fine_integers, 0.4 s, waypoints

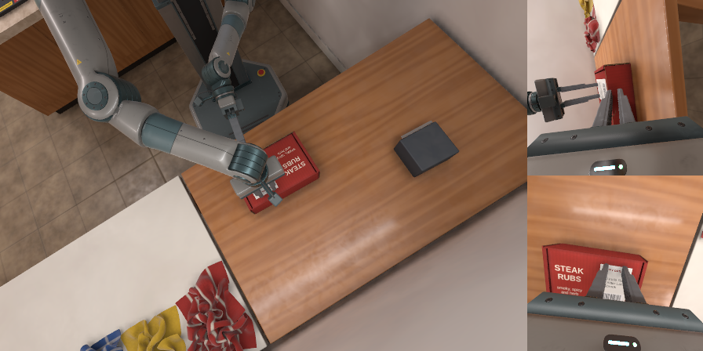R 734 -44 88, 0 0 -100, 6 -100 0, 32. L 582 -52 69, 91 -12 -39, -40 -2 -92, 13. Base. Camera 957 -9 922, -30 -3 -95, 41 90 -16
73374,-4357,8782,31395,983,9,3163,58157,-5197,6862,-14882,15680,-11075,1314,0,0,0

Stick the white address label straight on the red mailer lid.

68678,-4713,8365,31390,970,-26,3165,58943,-5133,6481,-14942,15740,-11009,1314,5,3,2
